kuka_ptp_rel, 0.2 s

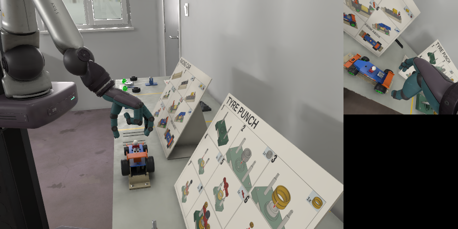R joints 37 19 12 133 -80 -18 36, 426 -101 149, 6 -13 -99, 95 32 1, 68, tips 15 5 124, 23 88 125, 6 88 126, -10 40 66, -21 39 60. Torso joints 713. Base. Camera 666 -820 482, -16 92 -35, 99 16 -3

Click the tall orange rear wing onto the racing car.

PTP_REL {A1 2.12, A2 -7.25, A3 -2.15, A4 1.55, A5 -14.57, A6 -4.73, A7 13.21}
GRIP(67.6)
